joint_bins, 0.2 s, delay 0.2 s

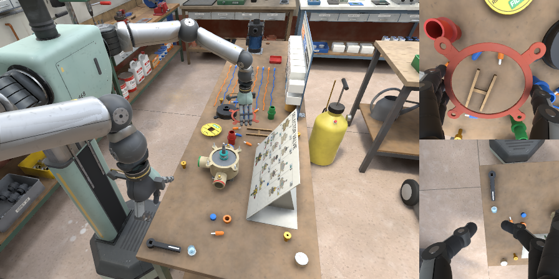R joints 123 56 -123 121 -76 12 60, 453 -298 292, 1 0 -100, -1 100 0, 36, tips 0 -28 145, 23 99 133, 0 26 147, -23 101 131. L joints 90 40 -121 57 -64 16 38, 623 433 119, 0 0 -100, -29 96 0, 126, tips 0 72 146, 23 -70 147, 0 -74 146, -23 -70 148. Torso joints 819. Base. Camera 722 -619 857, -21 73 -65, 97 23 -5

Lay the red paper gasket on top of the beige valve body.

128 128 128 128 128 128 128 73 128 128 128 128 128 128 128 128 128 128 128 128 132 116 133 132 121 125 134 230 128 128 128 128 128 128 128 128 128 128 128 128 128 128 128 128
